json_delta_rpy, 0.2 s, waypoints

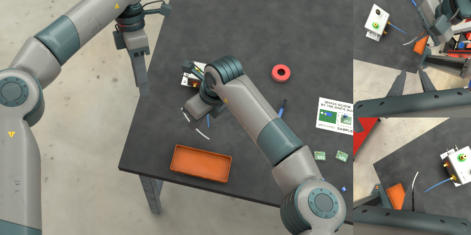R 668 166 66, -15 18 -97, 89 -40 -21, 3. L 667 312 182, -42 -28 -86, -64 -58 50, 42. Camera 248 29 1133, 36 16 -92, 39 -92 -1

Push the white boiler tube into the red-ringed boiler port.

{"right": {"position": {"x": 4.3, "y": 5.3, "z": 9.8}, "rotation": {"roll": 4.5, "pitch": 6.5, "yaw": -9.4}, "grip": 0.00}, "left": {"position": {"x": 13.0, "y": -14.4, "z": -6.7}, "rotation": {"roll": -2.3, "pitch": 2.5, "yaw": 11.9}}}
